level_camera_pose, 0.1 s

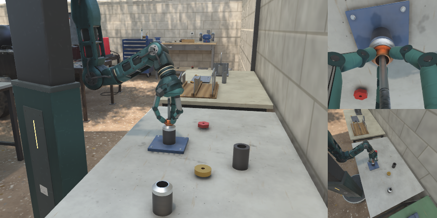R 17 314 952, -2 100 3, -63 -4 78, 25, tips 0 -20 151, 18 11 152, -18 11 152. Base. Camera 419, 0 28 96, 100 1 0
R504578488498600503437496578025t500500500i500500500m500500500 B500500500

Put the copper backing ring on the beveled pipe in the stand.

R504580488498600503437496578010t500508497i488493494m512493494
